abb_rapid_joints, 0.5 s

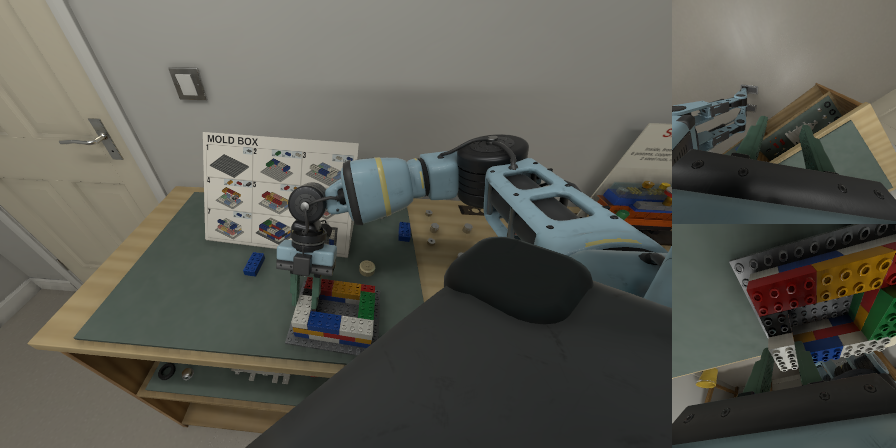R joints 98 47 -100 100 -70 72 -87, 409 -182 80, -32 33 -89, -72 -69 0, 30. L joints 123 69 -82 122 109 -107 -37, 358 327 323, 0 0 -100, 100 -5 0, 46. Torso joints 482. Base. Head -37 42. Camera 125 -50 571, 59 -45 -67, -60 -80 0
T_ROB_R: MoveAbsJ [98.1,47.0,-99.9,99.7,-69.7,72.5,-87.4], vmax, fine, tool0;
T_ROB_R: g_MoveTo 30.3;
T_ROB_L: MoveAbsJ [123.1,68.8,-81.7,121.7,108.6,-107.2,-37.1], vmax, fine, tool0;
T_ROB_L: g_MoveTo 45.7;
Set_torso [482.0];
Set_base [0.0,0.0,0.0];
Set_head [-36.9,42.1];

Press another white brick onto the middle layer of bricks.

T_ROB_R: MoveAbsJ [97.1,46.2,-101.1,100.8,-73.8,70.2,-85.3], vmax, fine, tool0;
T_ROB_R: g_MoveTo 1.0;
T_ROB_L: MoveAbsJ [123.1,68.7,-81.7,121.4,108.6,-107.3,-37.2], vmax, fine, tool0;
Set_base [0.0,0.1,0.0];
Set_head [-36.8,42.1];
